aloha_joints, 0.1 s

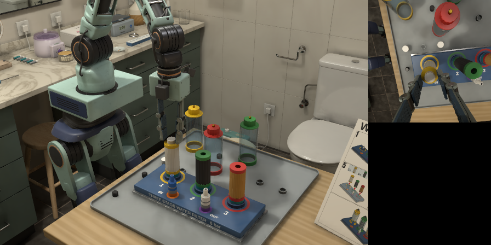R joints -4 21 -22 109 9 51 -122, 464 -112 184, 0 -1 -100, 99 17 0, 38. Torso joints 435. Base. Camera 1167 -946 794, -55 70 -47, 79 61 -2
[-0.076, 0.363, -0.389, 1.909, 0.165, 0.898, -2.135, 0.28, 0.435, 0.000, 0.000, 0.000]

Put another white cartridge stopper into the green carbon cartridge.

[-0.115, 0.287, -0.400, 1.937, 0.129, 0.940, -2.062, 0.28, 0.435, 0.000, 0.000, 0.000]
